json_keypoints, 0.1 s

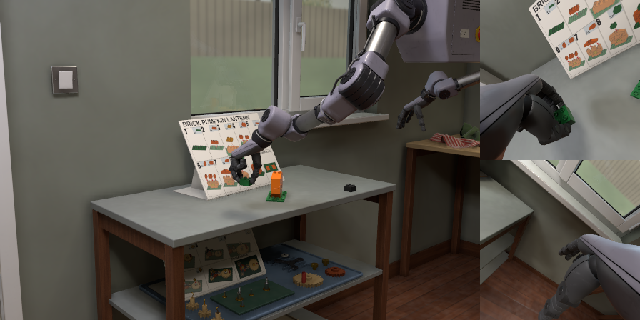R 364 -428 197, 0 0 -100, 100 0 0, 96, tips 15 -12 123, 26 105 124, 5 106 125, -16 106 122, -40 102 103. L 346 518 107, 0 0 -100, -94 -33 -1, 26, tips 15 -26 124, 22 -67 126, 5 -67 125, -12 -42 56, -28 -39 51. Base. Camera -910 1601 477, 75 -63 -18, -64 -77 0
{"right": {"points": [364.2, -427.9, 317.4, 306.1, -427.9, 197.5, 422.1, -427.9, 197.4], "thumb": [15.0, -12.0, 123.1], "index": [25.9, 105.4, 124.4], "middle": [5.0, 106.3, 125.3], "ring": [-16.1, 106.2, 121.7], "little": [-39.7, 102.0, 103.2]}, "left": {"points": [345.2, 517.2, 226.8, 323.9, 510.0, 106.7, 367.4, 525.4, 106.9], "thumb": [14.9, -25.9, 123.9], "index": [22.3, -67.1, 125.5], "middle": [5.0, -66.9, 124.9], "ring": [-11.7, -42.3, 55.7], "little": [-27.6, -39.4, 51.4]}, "base": [0.0, 0.0, 0.000]}

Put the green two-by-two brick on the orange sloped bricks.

{"right": {"points": [364.4, -428.3, 317.8, 306.4, -428.3, 197.7, 422.4, -428.3, 197.8]}, "left": {"points": [362.0, 470.4, 240.8, 348.5, 464.5, 120.7, 376.4, 477.3, 120.9], "thumb": [17.9, -51.9, 114.9], "index": [21.3, -53.0, 121.5], "middle": [5.0, -53.9, 119.9], "ring": [-11.7, -42.7, 55.4], "little": [-27.4, -39.6, 51.3]}, "base": [0.0, -0.2, 0.000]}
